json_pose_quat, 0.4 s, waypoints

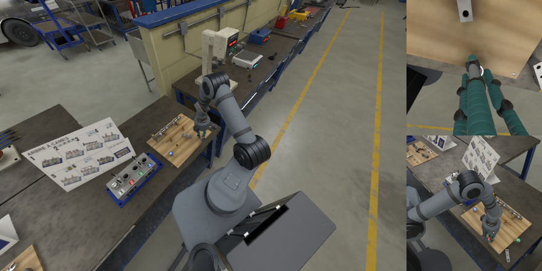R 489 -160 32, 0 0 -100, 99 -17 0, 29. Base. Camera 2 131 853, 49 -30 -81, -52 -85 0
{"arm": {"position": [0.489, -0.160, 0.032], "rotation": [0.002, -0.764, -0.645, -0.001], "gripper": 0.029}, "base": [0.000, 0.000, 0.000]}

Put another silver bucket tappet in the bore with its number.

{"arm": {"position": [0.488, -0.143, 0.110], "gripper": 0.020}}
